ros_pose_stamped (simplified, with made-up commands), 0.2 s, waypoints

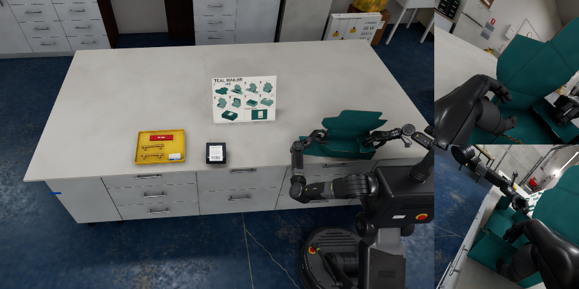R 468 -103 55, 4 33 -94, 11 94 33, 44, tips 16 24 123, 24 82 126, 7 83 125, -9 41 59, -21 40 57. L 529 149 74, -7 -97 -23, -96 13 -25, 29, tips 15 -25 124, 24 -68 125, 9 -70 126, -10 -41 66, -22 -39 59. Base. Camera -690 865 1466, 65 -2 -76, -3 -100 0
right_pose: {position: {x: 0.4675, y: -0.1030, z: 0.0551}, orientation: {x: 0.058, y: 0.984, z: 0.166, w: 0.011}}
right_gripper: {position: 0.0437}
right_thumb: {thumb_x: 0.0161, thumb_y: 0.0237, thumb_z: 0.1230}
right_index: {index_x: 0.0237, index_y: 0.0822, index_z: 0.1255}
right_middle: {middle_x: 0.0070, middle_y: 0.0825, middle_z: 0.1247}
right_ring: {ring_x: -0.0095, ring_y: 0.0408, ring_z: 0.0593}
right_little: {little_x: -0.0211, little_y: 0.0396, little_z: 0.0569}
left_pose: {position: {x: 0.5294, y: 0.1487, z: 0.0735}, orientation: {x: 0.456, y: -0.639, z: 0.475, w: 0.397}}
left_gripper: {position: 0.0291}
left_thumb: {thumb_x: 0.0152, thumb_y: -0.0251, thumb_z: 0.1244}
left_index: {index_x: 0.0237, index_y: -0.0682, index_z: 0.1252}
left_middle: {middle_x: 0.0090, middle_y: -0.0701, middle_z: 0.1258}
left_ring: {ring_x: -0.0101, ring_y: -0.0406, ring_z: 0.0657}
left_little: {little_x: -0.0217, little_y: -0.0393, little_z: 0.0592}
base: {forward: 0.0000, left: 0.0000, turn_left: 0.000}

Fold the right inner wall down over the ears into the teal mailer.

right_pose: {position: {x: 0.4677, y: -0.1078, z: 0.0395}, orientation: {x: 0.057, y: 0.983, z: 0.174, w: 0.007}}
right_gripper: {position: 0.0426}
right_thumb: {thumb_x: 0.0161, thumb_y: 0.0226, thumb_z: 0.1240}
right_index: {index_x: 0.0241, index_y: 0.0799, index_z: 0.1255}
right_middle: {middle_x: 0.0069, middle_y: 0.0822, middle_z: 0.1257}
right_ring: {ring_x: -0.0095, ring_y: 0.0406, ring_z: 0.0592}
right_little: {little_x: -0.0206, little_y: 0.0397, little_z: 0.0570}
left_pose: {position: {x: 0.5280, y: 0.1479, z: 0.0572}, orientation: {x: 0.468, y: -0.634, z: 0.459, w: 0.410}}
left_gripper: {position: 0.0265}
left_thumb: {thumb_x: 0.0143, thumb_y: -0.0244, thumb_z: 0.1236}
left_index: {index_x: 0.0242, index_y: -0.0679, index_z: 0.1252}
left_middle: {middle_x: 0.0030, middle_y: -0.0621, middle_z: 0.1238}
left_ring: {ring_x: -0.0097, ring_y: -0.0408, ring_z: 0.0651}
left_little: {little_x: -0.0214, little_y: -0.0392, little_z: 0.0591}
base: {forward: 0.0001, left: -0.0001, turn_left: 0.000}
